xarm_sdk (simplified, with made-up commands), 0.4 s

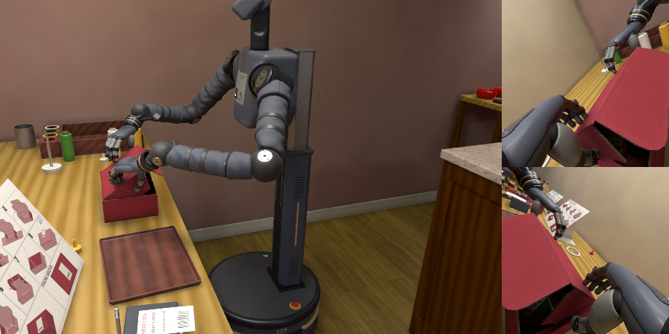R 567 -43 904, 13 34 -93, 66 67 34, 54, tips 15 13 124, 21 84 125, 4 80 125, -12 81 122, -28 83 109. L 552 196 904, 18 -33 -93, -73 59 -34, 53, tips 15 -13 124, 21 -83 125, 4 -80 125, -12 -81 122, -28 -83 109. Base. Camera 554 1522 1480, -28 -88 -37, -96 29 2
right.set_servo_cartesian([566.9, -43.2, 903.6, 159.9, -7.8, 138.3])
right.set_gripper_position(477)
right.move_thumb(14.9, 13.1, 124.3)
right.move_index(20.6, 83.5, 125.0)
right.move_middle(3.9, 80.3, 124.8)
right.move_ring(-12.3, 80.6, 121.6)
right.move_little(-27.7, 83.0, 109.1)
left.set_servo_cartesian([552.3, 196.2, 904.4, -159.6, -7.7, -131.8])
left.set_gripper_position(469)
left.move_thumb(14.9, -13.5, 124.1)
left.move_index(20.7, -82.6, 125.0)
left.move_middle(3.8, -80.2, 125.1)
left.move_ring(-12.3, -80.8, 121.6)
left.move_little(-27.5, -82.9, 109.2)
base.move(0.0, 0.0, 0.0)

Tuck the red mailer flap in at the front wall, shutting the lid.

right.set_servo_cartesian([561.6, -49.9, 939.8, 159.6, -7.3, 137.9])
right.set_gripper_position(257)
right.move_thumb(15.9, 33.9, 121.4)
right.move_index(20.6, 71.0, 125.0)
right.move_middle(3.9, 73.7, 124.9)
right.move_ring(-12.3, 73.8, 121.7)
right.move_little(-27.7, 76.3, 109.2)
left.set_servo_cartesian([552.5, 196.1, 902.7, -159.8, -7.8, -131.8])
left.set_gripper_position(452)
left.move_thumb(14.9, -13.6, 124.2)
left.move_index(21.4, -79.6, 125.7)
left.move_middle(3.9, -80.3, 125.1)
left.move_ring(-12.2, -81.0, 121.7)
left.move_little(-27.6, -83.1, 109.2)
